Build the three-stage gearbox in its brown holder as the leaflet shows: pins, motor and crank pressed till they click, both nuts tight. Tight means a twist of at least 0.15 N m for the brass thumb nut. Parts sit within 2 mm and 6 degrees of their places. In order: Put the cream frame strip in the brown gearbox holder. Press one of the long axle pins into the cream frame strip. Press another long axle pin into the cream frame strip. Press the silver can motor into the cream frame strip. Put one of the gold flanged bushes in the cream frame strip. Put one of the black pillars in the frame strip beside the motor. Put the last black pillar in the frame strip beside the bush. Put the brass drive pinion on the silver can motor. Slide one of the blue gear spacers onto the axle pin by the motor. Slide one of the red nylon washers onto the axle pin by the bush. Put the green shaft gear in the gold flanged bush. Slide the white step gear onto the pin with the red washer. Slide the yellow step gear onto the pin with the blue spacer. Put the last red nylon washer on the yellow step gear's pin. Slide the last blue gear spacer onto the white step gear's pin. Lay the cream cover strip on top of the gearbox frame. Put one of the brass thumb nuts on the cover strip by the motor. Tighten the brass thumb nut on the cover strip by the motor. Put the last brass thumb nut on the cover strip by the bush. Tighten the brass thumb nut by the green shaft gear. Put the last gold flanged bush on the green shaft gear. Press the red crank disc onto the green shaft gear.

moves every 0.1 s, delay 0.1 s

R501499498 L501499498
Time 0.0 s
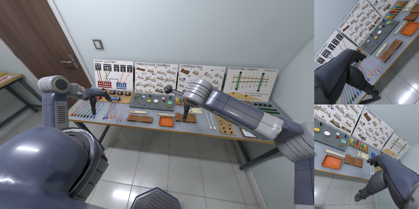C546 R539603337500600500543500590096t515488623i521606624m504606625r487607622l472604602e596568278 L422610353500600500457500410096t515512623i521394624m504394625r487393622l472396602e405615278

B501503501
B504509505
R499500500 L499500500 B507518511
B510528517
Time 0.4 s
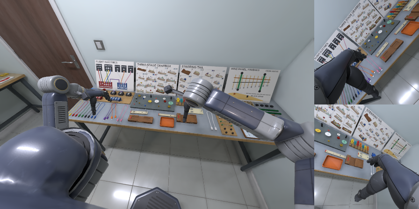C545 R538603337499600500543500590096t515488623i521606624m504606625r487607622l472604602e595568279 L421610353500600500457500409096t515512623i521394624m504394625r487393622l472396602e404615280

B513537521
B516544525
B518550529
B520555532
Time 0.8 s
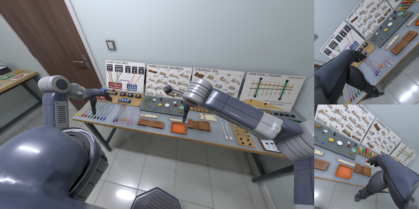C546 R538604337500600500543500590096t515488623i521606624m504606625r487607622l472604602e596568278 L422610353500600500457500410096t515512623i521394624m504394625r487393622l472396602e405614279

B521559534
B521560535
B521561535
B521560534
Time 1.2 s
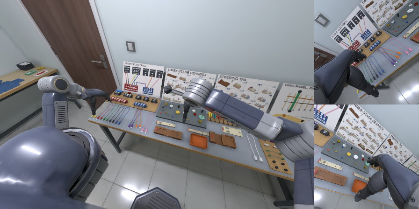C546 R538604337500600500543500590096t515488623i521606624m504606625r487607622l472604602e596568277 L422610353500600500457500410096t515512623i521394624m504394625r487393622l472396602e405614278

B520557533
B519552530
B517547527
B515540523
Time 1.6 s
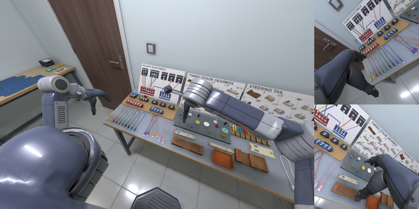C546 R539603336500600500543500590096t515488623i521606624m504606625r487607622l472604602e597568277 L422610352500600500457500410096t515512623i521394624m504394625r487393622l472396602e406614277

B512532519
B509523514
B505514509
hold
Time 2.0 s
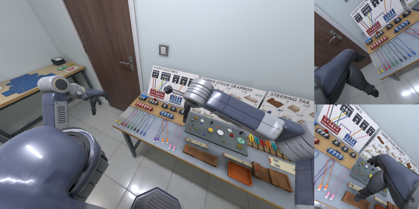C546 R539603336500600499543500590096t515488623i521606624m504606625r487607622l472604602e598568276 L423610352500600500457500410096t515512623i521394624m504394625r487393622l472396602e407614277

hold
hold
hold
hold
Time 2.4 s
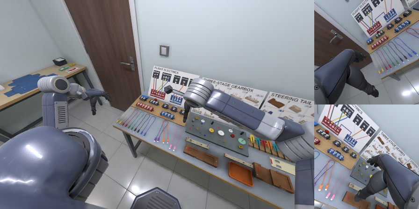C546 R539603337500600500543500590096t515488623i521606624m504606625r487607622l472604602e596568278 L422610353500600500457500410096t515512623i521394624m504394625r487393622l472396602e405615279

hold
hold
hold
hold
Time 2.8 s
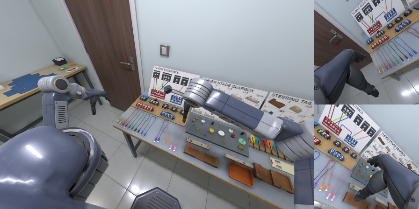C546 R539603337500600500543500590096t515488623i521606624m504606625r487607622l472604602e597568278 L422610353500600500457500410096t515512623i521394624m504394625r487393622l472396602e406614278

hold
hold
Ri499500500m500491500r500498500
Ri497500500m500470494r500475500l501490505
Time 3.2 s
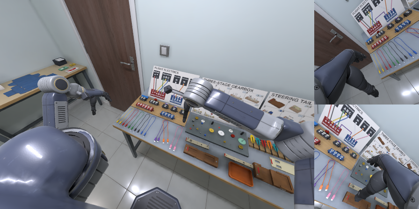C546 R539603337500600500543500590096t515488623i521606624m504605625r487606622l472604602e596568278 L422610353500600500457500410096t515512623i521394624m504394625r487393622l472396602e405614278

Ri495500500m501447474r501445484l504460505
Ri495500500m502448453r502440459l507437484
Rm502468456r503460446l506447458
Rr501486460l503474456
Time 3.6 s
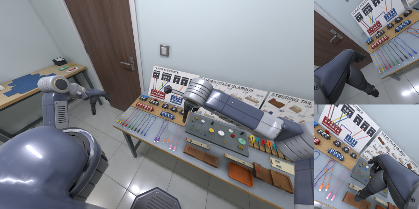C546 R539603337500600500543500590072t515488623i516605624m506545583r489542585l478542590e596568278 L422610353500600500457500410096t515512623i521394624m504394625r487393622l472396602e405614278

Rm501499492r501498482l501496471
Rm500500498
hold
Rr500500499l500500498 Lt514491502i501494498m500497500
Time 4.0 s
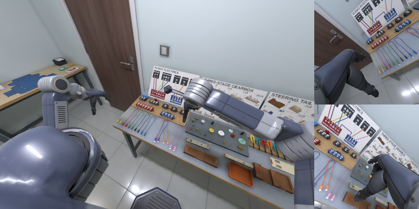C546 R539603337500600500543500590072t515488623i515605624m506544575r490540567l479538561e596568278 L422610353500600500457500410096t515512623i521394624m504394625r487393622l472396602e405614278

Lt545464498i502482491m500486497r499494498l499499499
Lt560434481i504473484m500477494r498484493l497496498
Lt543413461i505469477m500465485r496469482l493489492
Lt504416453i504480483m500470483r496475485l489481483
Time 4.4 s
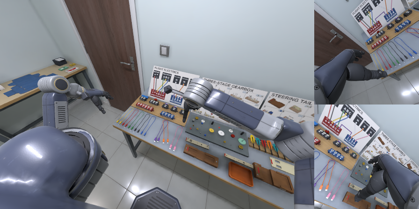C546 R539603337500600500543500590072t515488623i515605624m506544575r490540566l478539560e596568278 L422610353500600500457500410069t576454609i525369610m504370619r486377615l469393601e405614278

Lt481444466i502490490r497479484l491487487
Lt480474485m501491492r499491492
Lt490495499i497506505m500502502l498498497
Lt496511509i491532520m499534518r500519513l500504503
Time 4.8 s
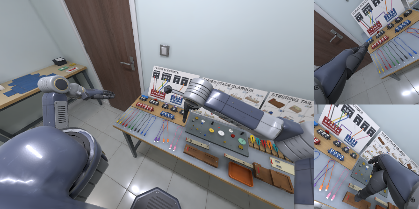C546 R539603337500600500543500590072t515488623i515605624m506544575r490540566l478539560e596568278 L422610353500600500457500410027t560399576i526363605m504350606r483357600l461382591e405614278

Lt490526513i490565524m500585510r503565519l504536514
Lt479539510i494574514m502596474r506596489l513570498
Lt467546496i499556501m503569454r507581455l515572469
Ll508544458
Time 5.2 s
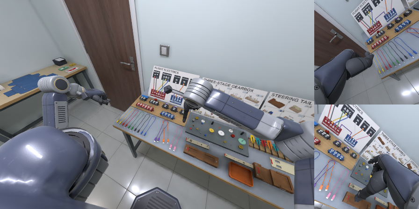C546 R539603337500600500543500590072t515488623i515605624m506544575r490540566l478539560e596568278 L422610353500600500457500410000t538435587i516441627m505451593r489452596l473449593e405614278

Lt485518493l505512468
Lt493506498m500502493
Rt500502500i500496501 Lt498502499i501503499m500501495r500499495l501500495
R506504497t500510502i500485502 L508500495501500499500t498502500r500499496
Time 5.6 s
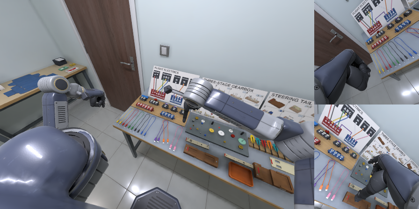C546 R539603337500600500543500590071t515488623i515605624m506544575r490540566l478539560e596568278 L422610353500600500457500410000t523454581i517450625m506457576r490460569l477462561e405614278

R513511495t500512501i500483501 L517502491503500498500t498502499
R522519492t500515501i500486501 L528504486506499497500
R529525490500499500500t500511500i500489500 L537505482507499496500
R534529490t500512500i500488500e526517473 L543506479508500495500
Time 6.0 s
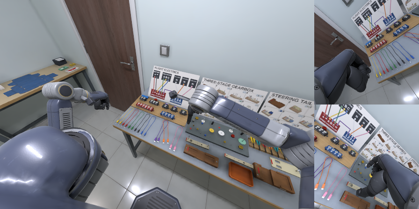C546 R547611334500600500542500591046t515504625i515586626m506544575r490540566l478539560e604573271 L433612348504600507458508409000t521456580i518452625m506457574r490460566l478462560e413622274

R536532489500499500500t500512500i500489500e526516469 L547507478509500494500e546532482
R534531489t500512500i500494500e523517468 L548508478509499494500e563535484
R531528490501499500500t500510500i500495500e519516470 L548508478509499494500e573531481
R525522492t500503499i500493499m500500499 L545508478509500494500e576522474
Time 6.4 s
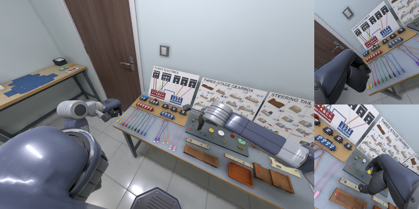C546 R561625331500600500541500591028t515517625i515576626m506544575r490540566l478539560e613581258 L454616340513597521461525411000t521456580i518452625m506457574r490460566l478462560e438637266

R518516494t500498500i500499500 L542507479508500494500e578512467
R511511495t500501500i500498500 L540507481507499495500e579499459
R505505497t501513498i501488498m500500499r500501498l501501498 L536507483506499496500e571488453
Rt500501500i500499500m500500501r500501500l500501500 L522504488504500497500e543488467
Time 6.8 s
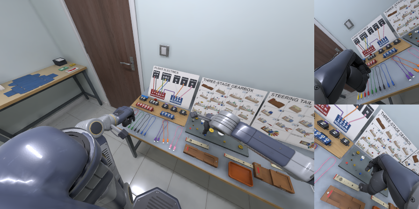C546 R567630329500600500541500591022t515520624i516570625m506544573r490540566l479539559e616583253 L471618333519593532464537414000t521456580i518452625m506457574r490460566l478462560e472637249

Rt500501500m500500501r500500501
Rt499496501i499507501r500500501l500500501
hold
hold
